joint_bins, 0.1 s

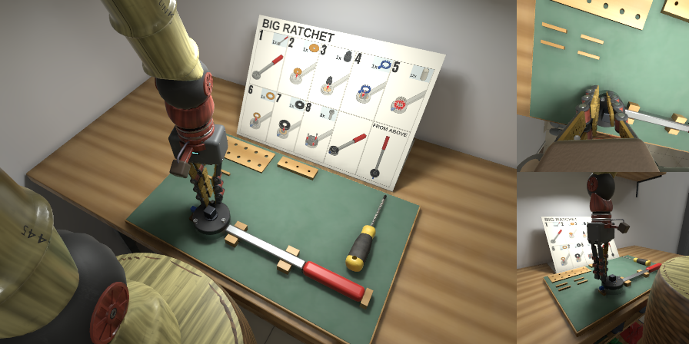R joints -15 -4 41 121 0 22 0, 360 91 66, -1 0 -100, 27 -96 0, 14. Torso joints 258. Camera 18 -244 654, 56 35 -75, 47 -88 -6

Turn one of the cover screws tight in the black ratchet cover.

127 128 128 128 129 129 92 28 128
